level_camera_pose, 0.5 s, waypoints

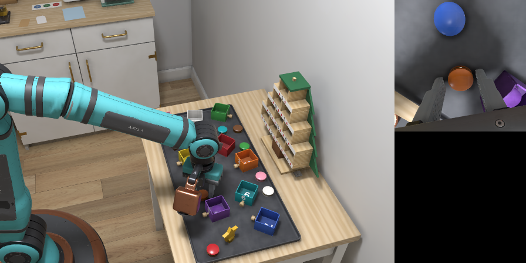R 9 1023 829, 0 100 0, 94 0 -33, 44. Camera 1050, -1 68 73, 100 1 0
R502756457500600500594500467044

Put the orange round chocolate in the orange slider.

R502756457500600500594500467031
